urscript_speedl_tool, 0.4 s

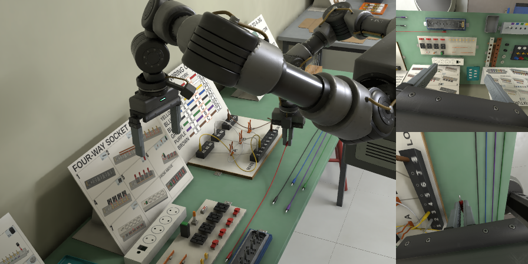R 277 932 1558, 0 100 0, 93 0 -36, 8. L -116 568 984, 0 100 0, -62 0 -78, 110. Base. Camera 998, -2 49 87, 100 5 0

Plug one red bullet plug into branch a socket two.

speedl(in_tool([0.239, 0.022, 0.004, 0.00, 0.01, 0.16]), a=5) # right
rq_move(255) # right
speedl(in_tool([0.000, 0.000, 0.000, 0.00, 0.00, 0.00]), a=5) # left
rq_move(0) # left
set_base([0.000, 0.000, 0.000])
